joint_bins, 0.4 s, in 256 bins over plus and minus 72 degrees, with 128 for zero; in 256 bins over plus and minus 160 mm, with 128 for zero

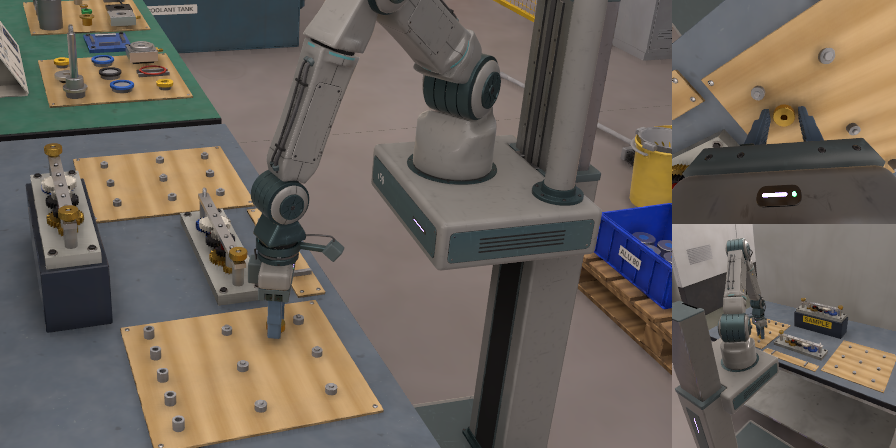R joints -38 46 -9 116 18 19 34, 443 224 19, 0 -1 -100, 34 94 -1, 40. Torso joints 580. Base. Camera 768 1485 870, -28 -84 -46, -96 29 5

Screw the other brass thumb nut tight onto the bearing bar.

127 124 126 129 127 131 129 0 128 128 128 128
